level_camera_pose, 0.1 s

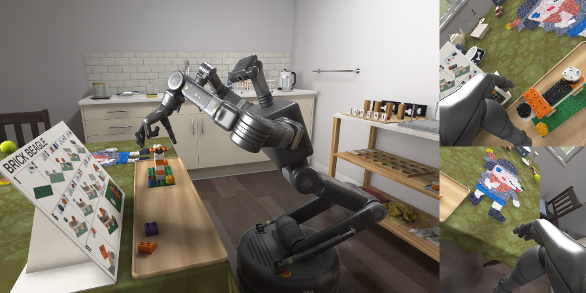R -163 197 1429, 0 100 0, -99 0 -13, 96, tips 15 -12 123, 21 106 124, 4 106 125, -13 107 122, -28 104 102. L -221 241 933, 4 100 2, 99 -5 12, 96, tips 15 10 124, 24 -102 125, 6 -103 125, -10 -40 66, -21 -39 60. Base. Camera 403, 0 27 96, 100 2 0
R459549607500600500401500487096t500500500i500500500m500500500r500500500l500500500 L445560483504600502599495512096t500500500i500500500m500500500r500500500l500500500 B500500500

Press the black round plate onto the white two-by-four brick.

L445560484502600502597497525074t500486501i500513500m500512500
